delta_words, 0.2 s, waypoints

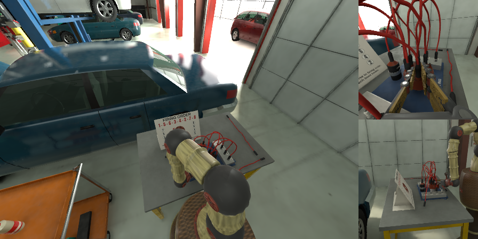R 210 894 432, 73 26 63, 65 1 -76, 18. Base. Camera 1009, 0 71 70, 100 0 0

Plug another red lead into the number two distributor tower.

R near 1 tipaway 0 open 7 B500501500
